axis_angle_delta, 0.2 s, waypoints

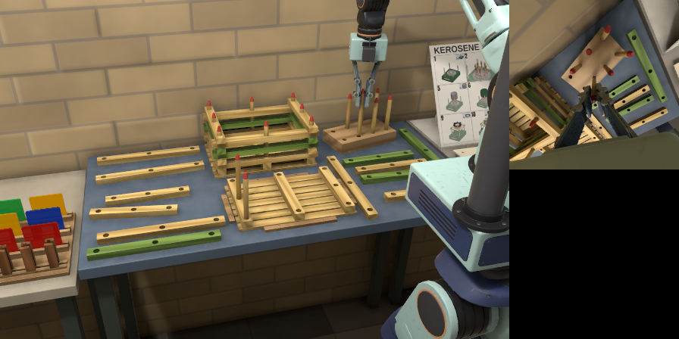R 609 30 152, 0 0 -100, -34 -94 0, 11. Base. Camera -641 627 726, 84 -19 -51, -22 -97 -1

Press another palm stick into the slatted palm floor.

position: -0.1 0.1 4.6; rotation: -0.16 0.99 0.00 0.2; gripper: 0.0
